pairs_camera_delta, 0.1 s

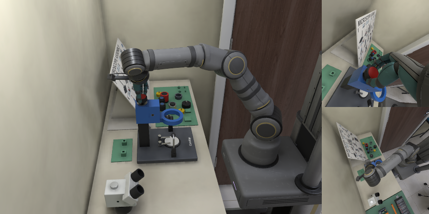R -70 -36 998, 1 82 57, 20 -56 81, 32, tips 11 17 104, 20 62 105, 6 61 105. Base. Camera 1597, -2 -82 -57

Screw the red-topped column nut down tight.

position x=+1 y=+0 z=+0 rotation rx=+0.1 ry=+0.7 rz=-0.1 grip=+1 thumb thumb_x=+2 thumb_y=+0 thumb_z=+0 index index_x=+0 index_y=+2 index_z=+0 middle middle_x=+0 middle_y=+1 middle_z=+0 | base forward=+0 left=+0 turn_left=+0.0
